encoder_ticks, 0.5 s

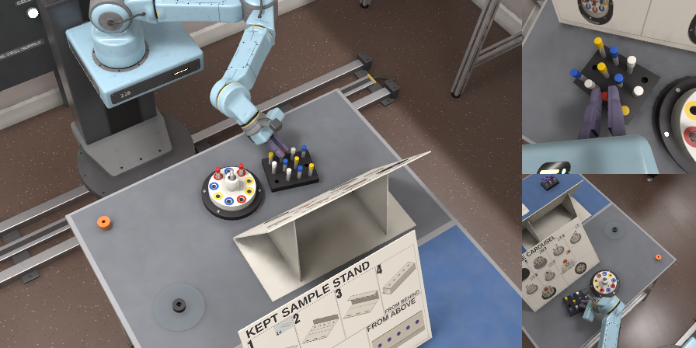R joints -63 86 -87 114 110 95 65, 645 188 62, 68 37 -63, 48 -88 0, 10. Torso joints 488. Camera 1476 -425 1445, -47 32 -82, 52 85 3
1334,3031,1055,3342,3303,3129,2784,10,488

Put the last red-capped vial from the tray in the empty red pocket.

1363,2958,1013,3324,3200,3174,2753,0,488
